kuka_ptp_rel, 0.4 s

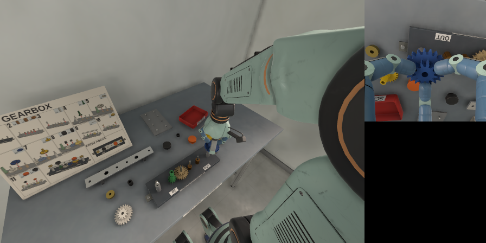R joints 31 -14 130 8 54 -103, 243 -137 112, 0 1 -100, 37 93 1, 28, tips 0 -23 132, 19 11 132, -19 11 132. Torso joints 165. Base. Camera 46 161 569, 58 -43 -69, -60 -80 0

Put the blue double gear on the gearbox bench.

PTP_REL {A1 13.82, A2 8.81, A3 -3.36, A4 3.08, A5 -3.59, A6 -16.10}
GRIP(13.1)
